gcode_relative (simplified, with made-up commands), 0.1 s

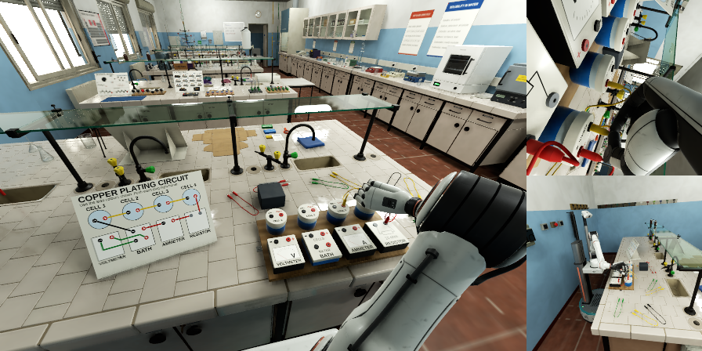R 569 -416 1043, 85 -31 -42, 36 93 3, 0, tips 24 58 155, 27 75 157, 9 61 96, -14 58 86, -30 57 77. Base. Camera 26 140 1599, 80 -15 -58, -18 -98 0

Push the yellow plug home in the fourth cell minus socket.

G91 G1 X-0.2 Y1.1 Z-1.9
M100 (middle) 0.0 0.0 -1.1
M100 (ring) 0.0 0.3 -1.1
M100 (little) -0.2 1.3 -0.9
